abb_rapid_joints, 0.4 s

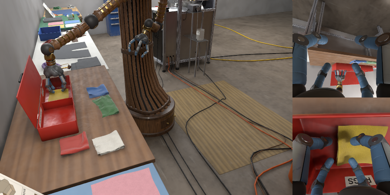R joints -54 -56 113 43 54 -77 -6, -113 -986 889, 5 -3 -100, 15 -99 4, 69, tips 0 -45 179, 44 0 179, 0 44 179, -44 0 179. L joints -32 -20 -45 126 5 -80 -76, 55 -262 959, -13 -58 -81, 81 41 -42, 99, tips 0 60 179, 59 0 179, 0 -59 179, -60 0 179. Torso joints 531. Base. Camera 1195 -1753 1599, -50 70 -51, 83 56 -3
T_ROB_R: MoveAbsJ [-53.7,-56.5,112.9,43.0,53.9,-77.3,-5.7], vmax, fine, tool0;
T_ROB_R: g_MoveTo 69.5;
T_ROB_R: Set_thumb [0.0,-44.6,178.9];
T_ROB_R: Set_index [44.5,0.1,178.7];
T_ROB_R: Set_middle [-0.4,44.5,178.7];
T_ROB_R: Set_ring [-44.5,-0.2,178.5];
T_ROB_L: MoveAbsJ [-31.6,-20.0,-44.6,126.0,4.5,-79.8,-76.5], vmax, fine, tool0;
T_ROB_L: g_MoveTo 99.4;
T_ROB_L: Set_thumb [0.0,59.8,178.9];
T_ROB_L: Set_index [59.3,0.1,178.7];
T_ROB_L: Set_middle [0.0,-59.2,178.8];
T_ROB_L: Set_ring [-59.7,0.0,178.8];
Set_torso [531.1];
Set_base [0.0,0.0,0.0];

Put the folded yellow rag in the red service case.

T_ROB_R: MoveAbsJ [-54.4,-56.8,113.0,42.1,54.1,-77.2,-5.7], vmax, fine, tool0;
T_ROB_R: g_MoveTo 69.8;
T_ROB_R: Set_thumb [0.0,-44.8,178.9];
T_ROB_R: Set_index [44.8,0.1,178.6];
T_ROB_R: Set_middle [-0.4,44.8,178.7];
T_ROB_R: Set_ring [-44.8,-0.2,178.5];
T_ROB_L: g_MoveTo 99.6;
T_ROB_L: Set_thumb [0.0,60.1,178.9];
T_ROB_L: Set_index [59.5,0.1,178.7];
T_ROB_L: Set_middle [0.0,-59.5,178.8];
T_ROB_L: Set_ring [-60.2,0.0,178.8];
